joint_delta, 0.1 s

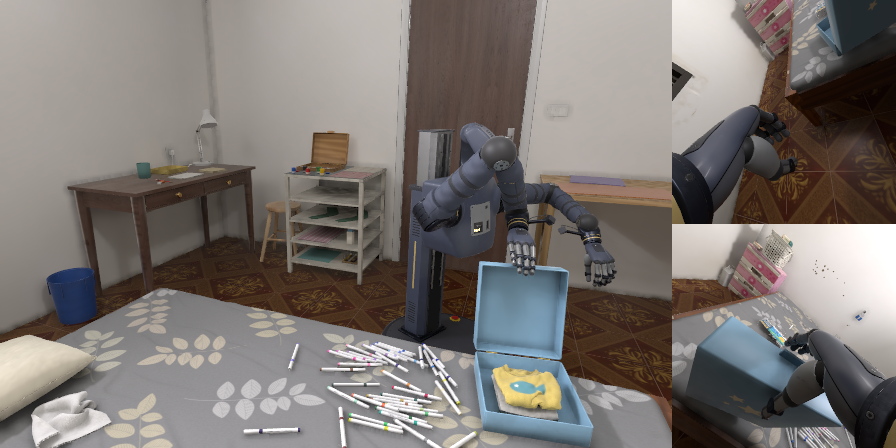R joints 135 8 -120 136 95 -100 164, 378 -150 307, 21 -27 -94, 58 -74 34, 96, tips 15 -12 123, 21 106 124, 4 106 125, -13 107 122, -28 104 102. L joints 48 85 -62 128 76 -39 4, 431 271 177, 6 -6 -100, -77 64 -9, 34, tips 15 -23 124, 21 -71 125, 4 -72 125, -13 -72 122, -28 -74 109. Torso joints 372. Base. Camera 933 -1333 791, -75 60 -28, 62 78 0

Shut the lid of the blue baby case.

R500502499501499500499500t500500500i500498501m500499500r500500500l500499501 L500500500500500500500499t500499500m500500499l500500500 B500500500
